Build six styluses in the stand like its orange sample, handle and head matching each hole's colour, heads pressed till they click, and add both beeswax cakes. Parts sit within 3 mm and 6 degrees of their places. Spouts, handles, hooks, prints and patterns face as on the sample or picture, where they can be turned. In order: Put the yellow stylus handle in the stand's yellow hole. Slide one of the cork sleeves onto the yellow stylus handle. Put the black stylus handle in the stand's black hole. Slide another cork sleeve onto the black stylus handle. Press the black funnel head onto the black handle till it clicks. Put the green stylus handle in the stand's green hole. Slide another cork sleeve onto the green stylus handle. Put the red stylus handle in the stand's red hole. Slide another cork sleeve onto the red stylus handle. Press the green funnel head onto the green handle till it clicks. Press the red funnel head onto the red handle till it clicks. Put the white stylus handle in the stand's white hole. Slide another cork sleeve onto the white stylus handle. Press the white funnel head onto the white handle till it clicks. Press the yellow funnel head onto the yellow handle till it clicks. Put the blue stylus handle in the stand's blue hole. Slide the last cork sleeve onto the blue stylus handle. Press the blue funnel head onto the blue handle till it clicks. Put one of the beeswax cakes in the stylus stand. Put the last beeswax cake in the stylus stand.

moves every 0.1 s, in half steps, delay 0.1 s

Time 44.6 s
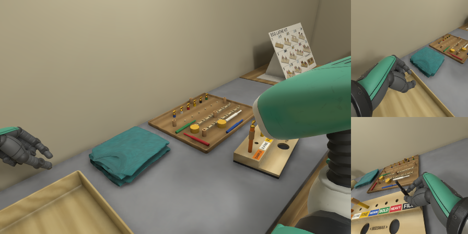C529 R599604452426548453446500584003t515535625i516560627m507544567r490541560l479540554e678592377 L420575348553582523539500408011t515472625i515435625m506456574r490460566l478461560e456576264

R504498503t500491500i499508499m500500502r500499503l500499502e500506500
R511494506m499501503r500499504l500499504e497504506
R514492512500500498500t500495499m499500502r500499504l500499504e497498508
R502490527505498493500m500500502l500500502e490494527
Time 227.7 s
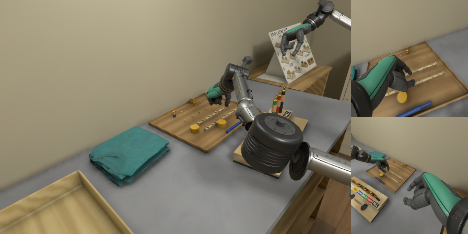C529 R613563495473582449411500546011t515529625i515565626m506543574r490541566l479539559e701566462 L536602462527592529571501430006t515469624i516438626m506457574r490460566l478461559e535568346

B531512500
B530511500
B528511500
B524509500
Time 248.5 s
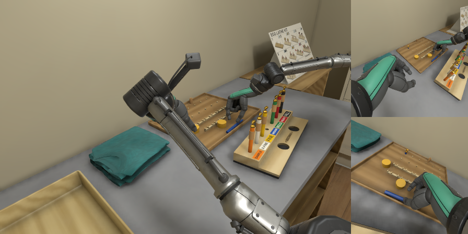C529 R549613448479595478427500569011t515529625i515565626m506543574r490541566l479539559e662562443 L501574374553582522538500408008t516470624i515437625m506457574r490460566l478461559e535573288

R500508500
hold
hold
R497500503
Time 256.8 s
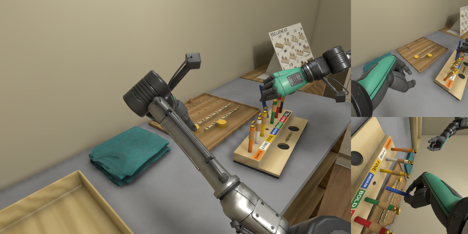C529 R570582425453559566418499443001t515534624i516556626m507543569r490541561l478540555e687553443 L501574374553582522538500408008t516470624i515437625m506457574r490460566l478461559e535573288

R526506478520474517500
R522518482520474517500
R517526489518476516500
R513530493515478516500
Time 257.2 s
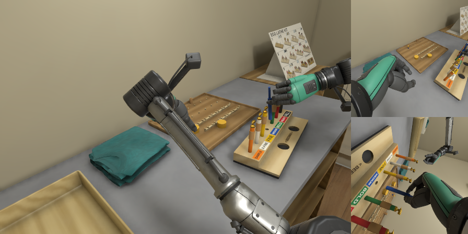C529 R573584421435542563430499428001t515534624i516556626m507543569r490541561l478540555e696561446 L501574374553582522538500408008t516470624i515437625m506457574r490460566l478461559e535573288

R507530496511480514500
R504530499508486511500
R503526500504492507500
R501516499503496503500
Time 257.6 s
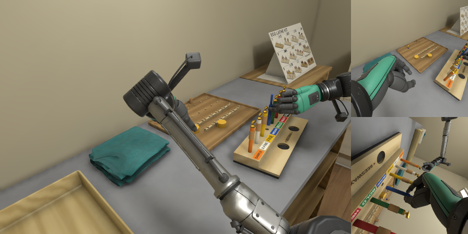C529 R574590421425532558438499421001t515534624i516556626m507543569r490541561l478540555e700568448 L501574374553582522539500408008t516470624i515437625m506457574r490460566l478461559e535573288

hold
hold
hold
R500502500496500501500
R497504500493500504500
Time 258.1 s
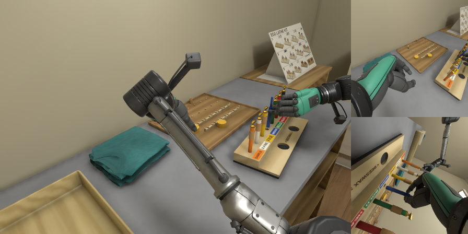C529 R574591420424532557439498421001t515534624i516556626m507543569r490541561l478540555e701570448 L501574374553582522538500408008t516470624i515437625m506457574r490460566l478461559e535573288

R497504500494500503500
R500504500497500503500
R501506499
R501506499500500500500
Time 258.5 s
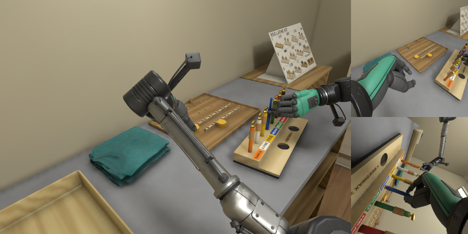C529 R574592420424532556439494421001t515534624i516556626m507543569r490541561l478540555e701572449 L501574374553582522538500408008t516470624i515437625m506457574r490460566l478461559e535573288

R500506500
R500506500
hold
R501500499
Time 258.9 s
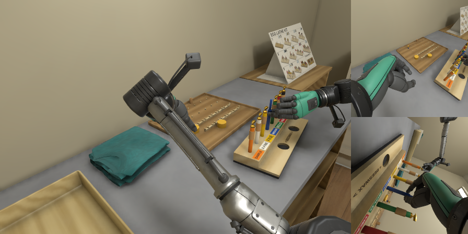C529 R574594420424532556439494421001t515534624i516556626m507543569r490541561l478540555e700573449 L501574374553582522538500408008t516470624i515437625m506457574r490460566l478461559e535573288

hold
hold
R500504500
R500510500
R500516500e499506501
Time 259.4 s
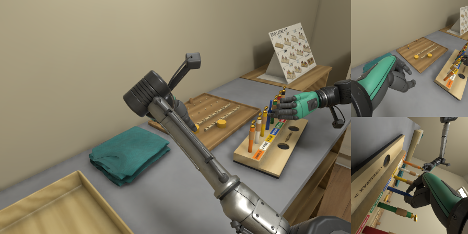C529 R574595420424532556439494421001t515534624i516556626m507543569r490541561l478540555e700574449 L501574374553582522538500408008t516470624i515437625m506457574r490460566l478461559e535573288

R501520499e499506501
R501520499
R500518500i500498499
R500514500
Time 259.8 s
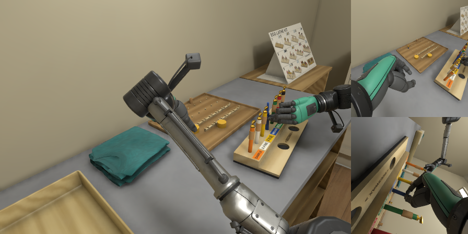C529 R574599420424532556439494421000t516537623i517552624m507543569r490541561l478540555e700576450 L501574374553582522539500408008t516470624i515437625m506457574r490460566l478461559e535574288

R500510500t500501500i500499500
R500506500
hold
Rt500502500i500499500
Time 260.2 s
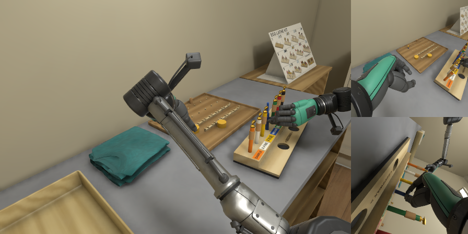C529 R574600420424532556439494421000t515538624i517552625m507543569r490541561l478540555e700577450 L501574374553582522538500408008t516470624i515437625m506457574r490460566l478461559e535574288

hold
Rt500501500
hold
R500498500t500499500i500501500
Rt500498500i500502500
Rt500497500i500503500
Rt500496500i500503500
Rt500493500i499508500m500500501r500500501l500500501
Ri499508500m500500502r500500502l500499502
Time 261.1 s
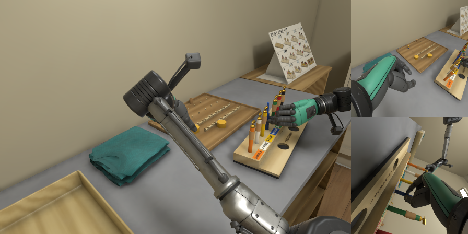C529 R574600420424532556439494421000t515535624i517555625m507543569r490541561l478540555e700577450 L501574374553582522538500408008t516470624i515437625m506457574r490460566l478461559e535574288

Ri499507501l501499503
Ri499504501m500500502r500500502
Rt500500501m500500502r500500502l500500502
R501500499m500500502
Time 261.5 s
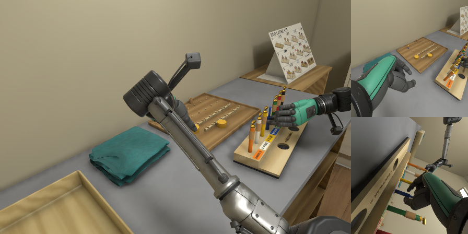C529 R574600420424532556439494421008t515530624i516563625m507543571r490541563l479539558e700577450 L501574374553582522538500408008t516470624i515437625m506457574r490460566l478461559e535574288

Rm500500502r500500502l500500501
R501498499m500500502r500499501
R503496497
R511492492r500499501
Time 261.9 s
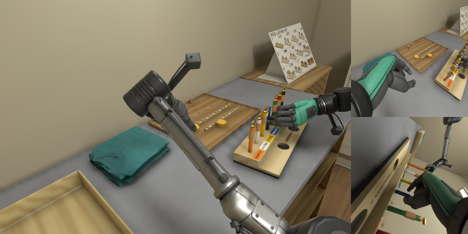C529 R574600420424532556439494421008t515530625i515563625m507543573r490541565l479539559e700577450 L501574374553582522538500408008t516470624i515437625m506457574r490460566l478461559e535574288

R519488488499502499500
R519484485494510494500
R513482485492516489500
R504480490488522484500
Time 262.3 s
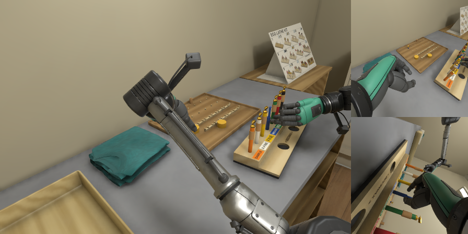C529 R578598417427536559435494424008t515530625i515563625m507543574r490540566l479539559e700573449 L501574374553582522538500408008t516470624i515437625m506457574r490460566l478461559e535574288

R500476494485526481500
R499476496483528483500
R497476497482528484500
R497476500482528484500e462454487
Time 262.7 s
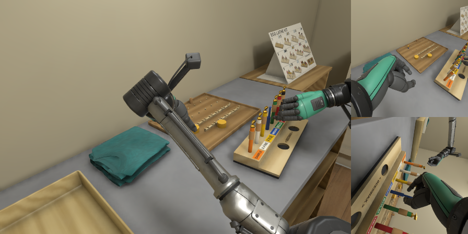C529 R578594417442549565423495436008t515530625i515563625m507543574r490540566l479539559e694566448 L501574374553582522538500408008t516470624i515437625m506457574r490460566l478461559e535574288

R497474500480530486500
R496474499480530488500 L501498499
R496478499480528488500
R496476501479528490500
